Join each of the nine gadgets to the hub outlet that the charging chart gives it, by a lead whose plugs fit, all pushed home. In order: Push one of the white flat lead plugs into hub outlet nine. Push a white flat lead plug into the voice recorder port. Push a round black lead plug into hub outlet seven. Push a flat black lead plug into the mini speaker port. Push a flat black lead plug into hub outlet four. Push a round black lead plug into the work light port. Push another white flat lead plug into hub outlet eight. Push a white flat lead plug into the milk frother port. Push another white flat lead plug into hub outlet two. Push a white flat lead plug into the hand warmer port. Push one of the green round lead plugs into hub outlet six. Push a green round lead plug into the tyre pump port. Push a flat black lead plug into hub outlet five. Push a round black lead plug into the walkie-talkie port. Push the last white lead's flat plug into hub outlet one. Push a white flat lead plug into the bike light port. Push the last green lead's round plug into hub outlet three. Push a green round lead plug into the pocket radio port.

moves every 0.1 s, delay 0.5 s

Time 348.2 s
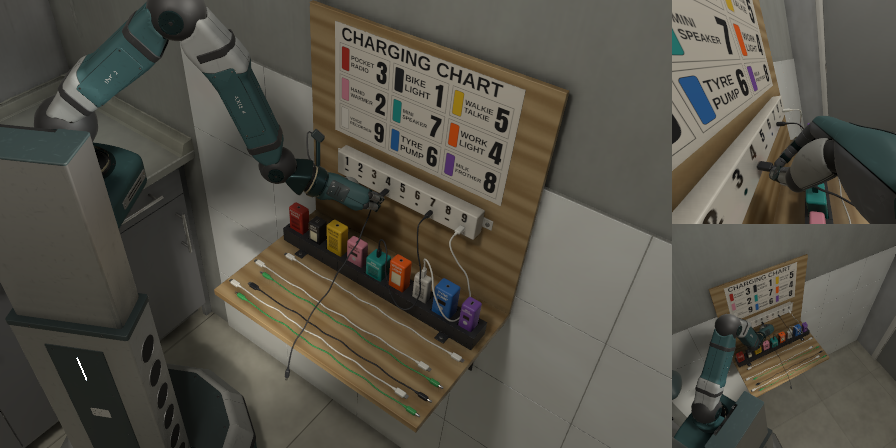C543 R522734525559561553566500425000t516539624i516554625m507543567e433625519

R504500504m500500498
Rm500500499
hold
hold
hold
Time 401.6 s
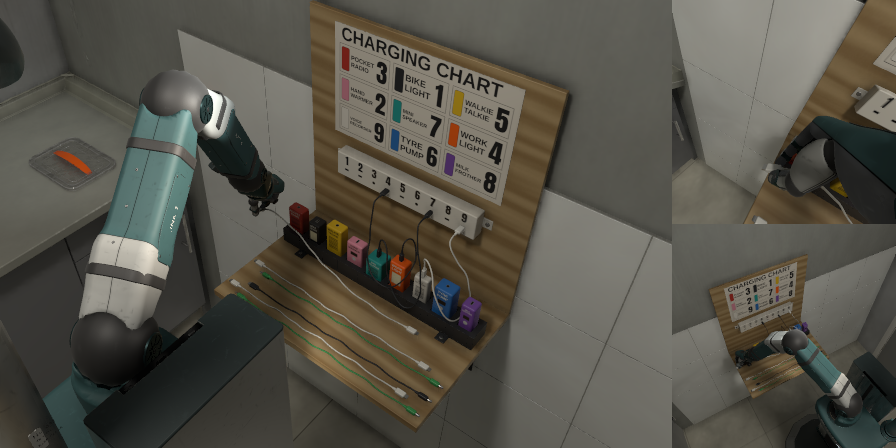C543 R457750538471595512564510577002t515534624i516557625m506545563e442629454

R518441486494504502500
R519441485494504502500
R519442485494505502500
R520442485495505502500
R520441485495505502500
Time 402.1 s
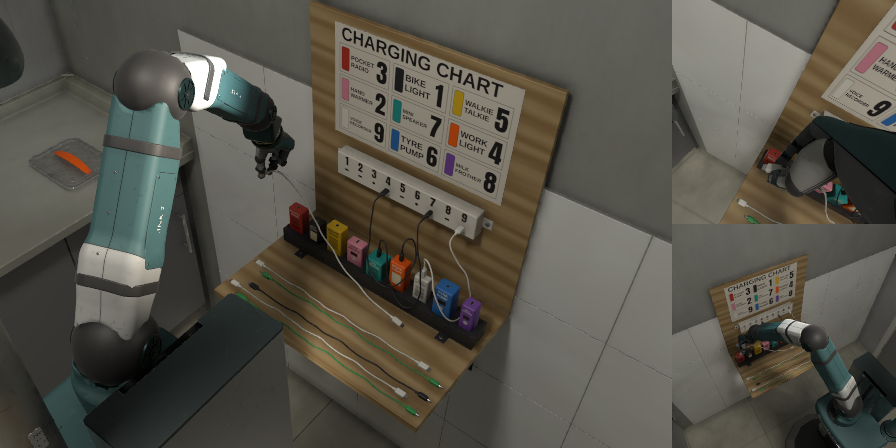C543 R464718531468595502567521571002t515534624i516557625m506545563e441614437

R520441485494504502500
R520442485494504502500
R520442485495505502500
R512448482496504502500
R498458479496502502500
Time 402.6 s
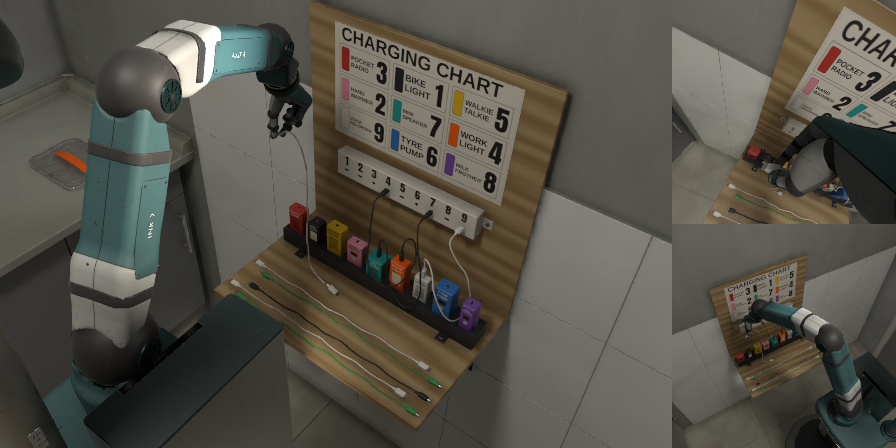C543 R473687523464593497572530563002t515534624i516557625m506545563e440607425

R485472478497499502500
R476486479498497501500
R472495481499496500500
R470499482499495500500
R470500482500495500500
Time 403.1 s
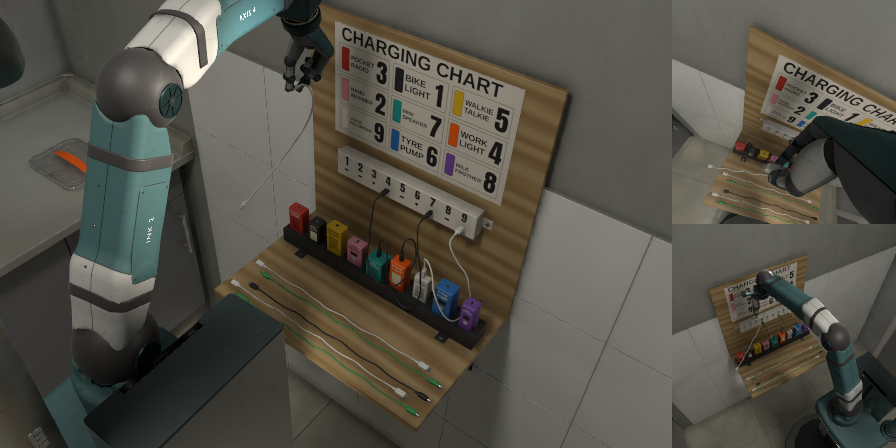C543 R482657514460591492576537554002t515534624i516557625m506545563e442605421

R470500483500495500500
R470500483499495500500
R469500483499495500500
R469500483500495500500
R469500483500494500500
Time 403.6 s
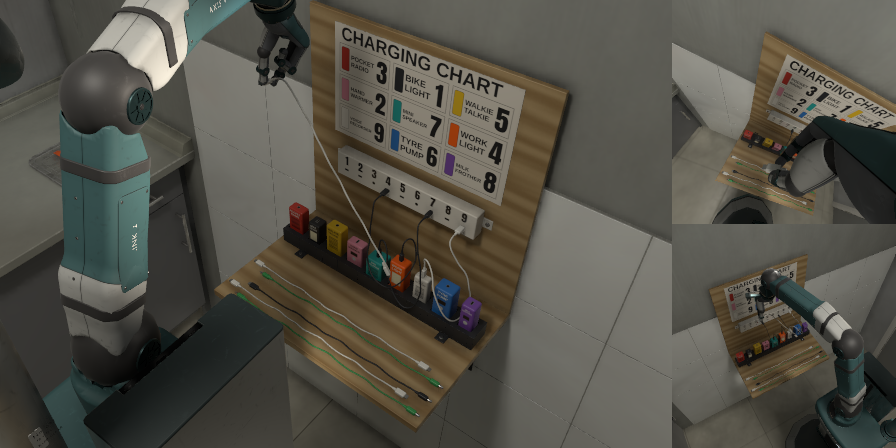C543 R470649503460591488572540556002t515534624i516557625m506545563e435601410

R469499483499494500500
R470500483499493500500
R469504483499493500500
R467509482500492500500
R472522485500493500500
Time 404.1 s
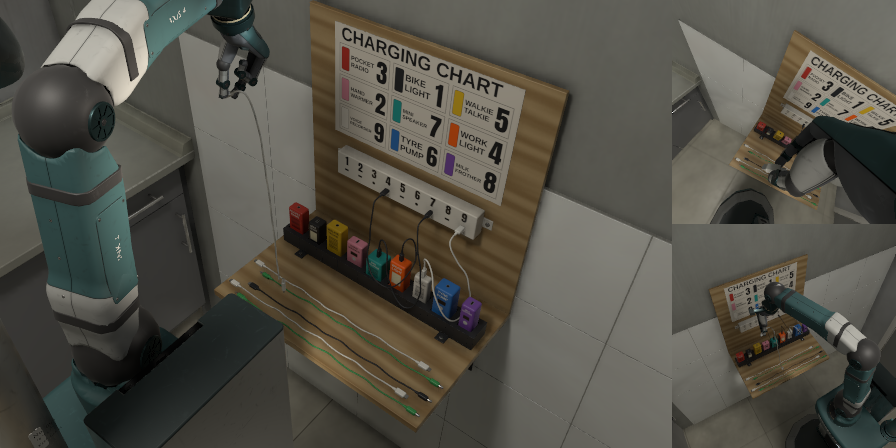C543 R454650493461591484567539563002t515534624i516557625m506545563e428598397

R482539492
R492552498
R497557501500499500500
R499557501
R501557501500500500500
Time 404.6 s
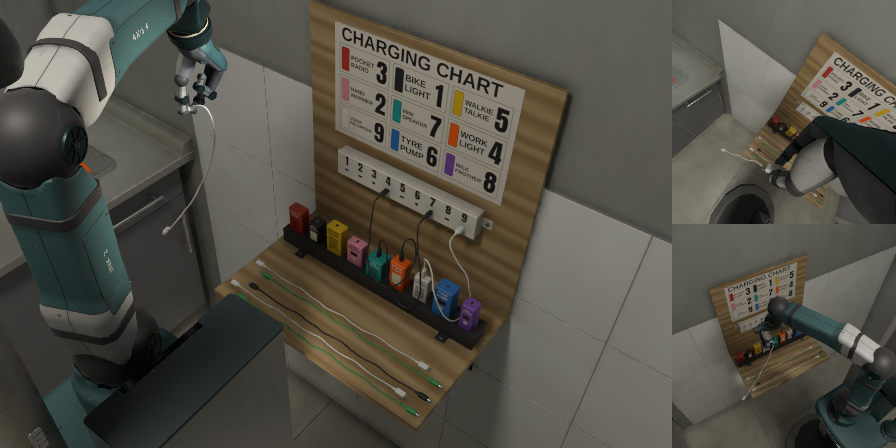C543 R438651484464591479558540571002t515534624i516557625m506545563e424598385

R502558501
R502558501
R503557501501501500500
R504557501
R515551500503503499500
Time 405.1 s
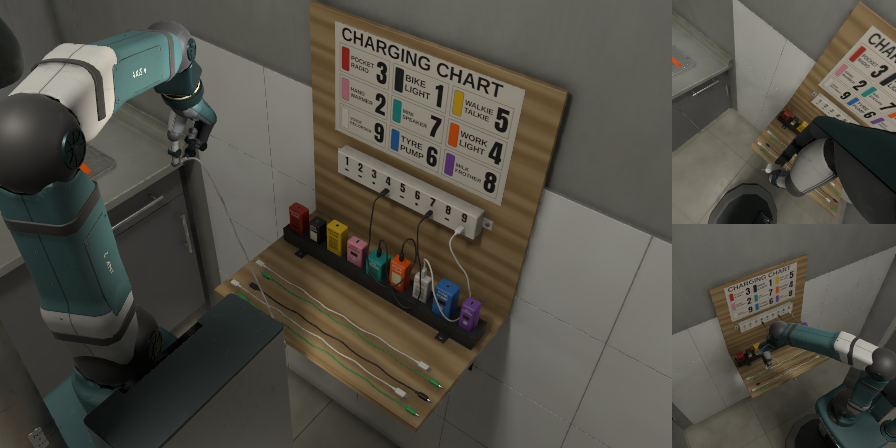C543 R434678482464591477555540573002t515534624i516557625m506545563e424598385

R533540499506505497500
R549526497508507496500
R560513496509509494500
R565506496510509493500
R566504496509509491500
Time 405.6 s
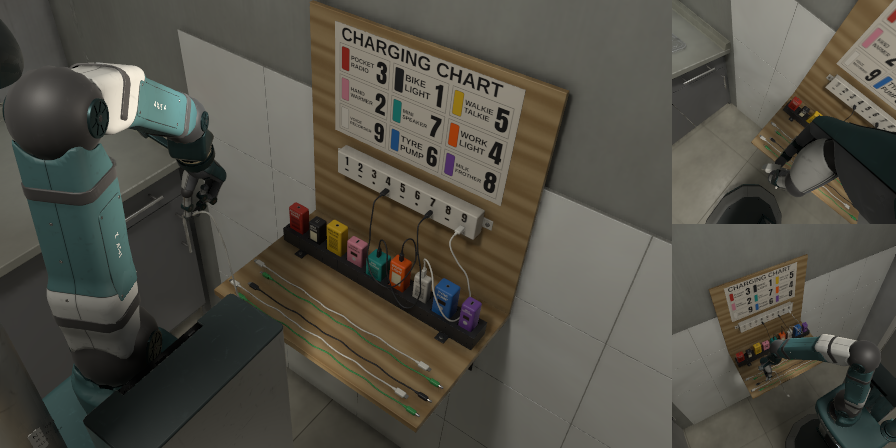C543 R434709482464591477555540573002t515534624i516557625m506545563e427598400

R567504496509508490500
R567504496508507490500
R567504496507507489500
R567504495506506489500
R566504495505505488500
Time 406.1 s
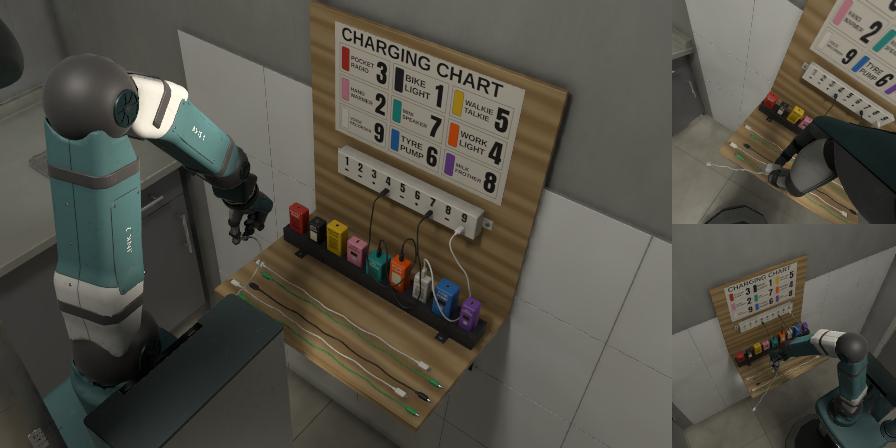C543 R458722482469595494567526569002t515534624i516557625m506545563e433600408

R565504495505504487500
R559503496504504488500
R547502496503503491500
R531501497502502493500
R515500498
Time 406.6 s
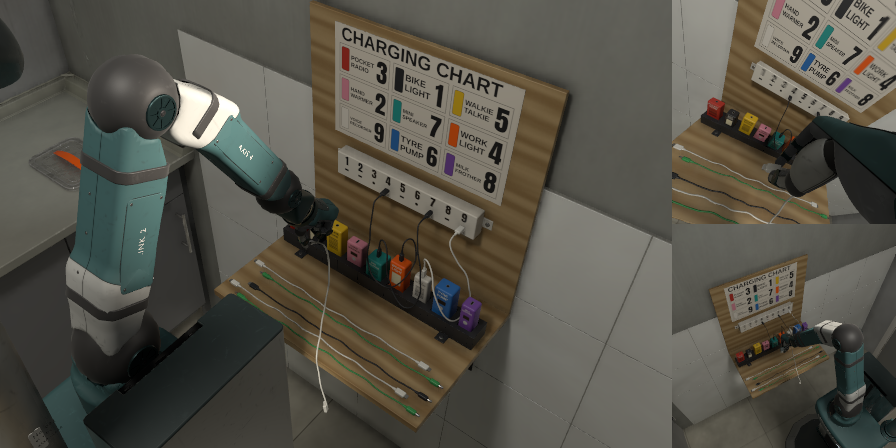C543 R491725481486599510578505562002t515534624i516557625m506545563e444603413

hold
hold
hold
hold
hold
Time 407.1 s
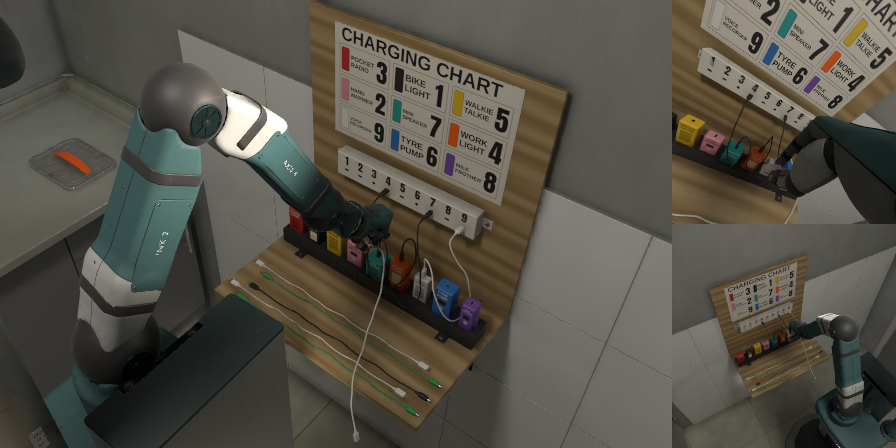C543 R517727481503599516581488557002t515534624i516557625m506545563e455608417

R501499499
hold
hold
hold
hold
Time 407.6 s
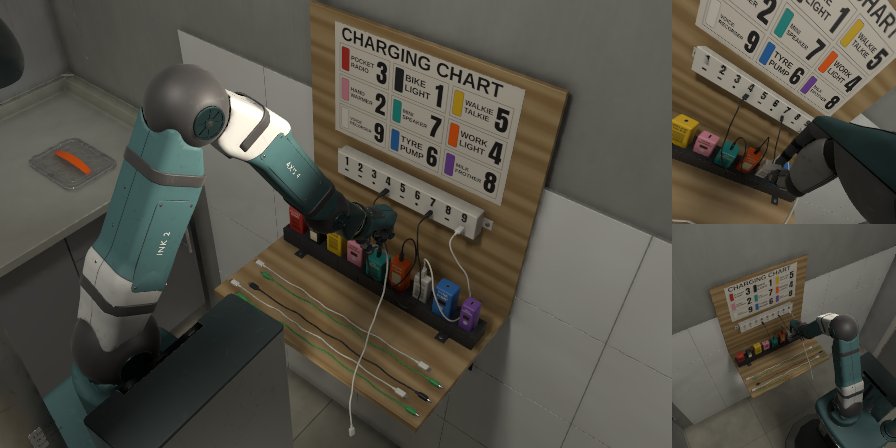C543 R519727480505599516581487557002t515534624i516557625m506545563e456608417

hold
hold
B503500498
B509500493
B517500486
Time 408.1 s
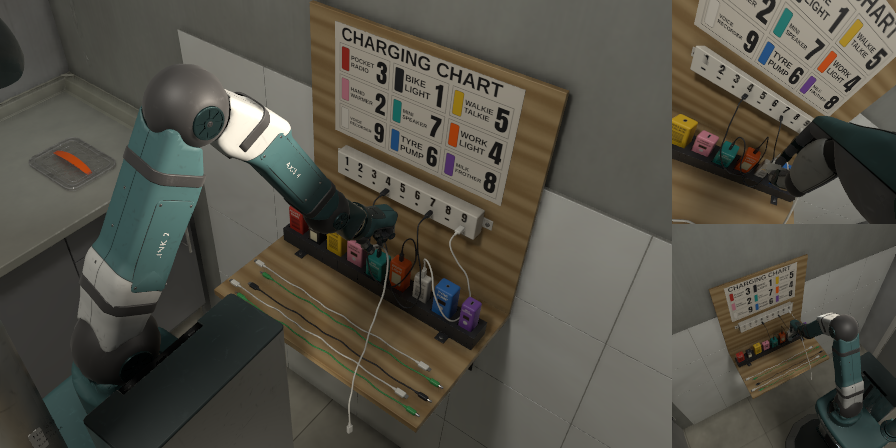C543 R519726480505599516581487557002t515534624i516557625m506545563e456608417

B526500480
B533499473
B540499467
R500500500 B546498463
R500500500 B553498459
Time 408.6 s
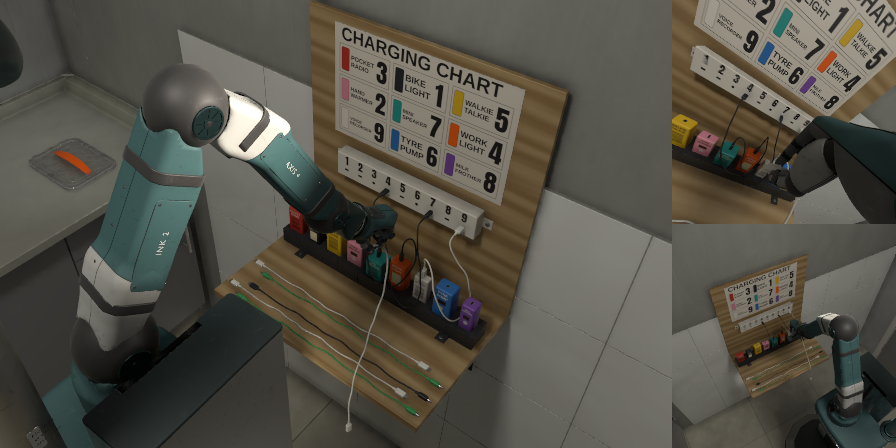C543 R519726480505599516581487556002t515534624i516557625m506545563e455608418

B558498455
B563497452
B566497448
B569497447
B571496445
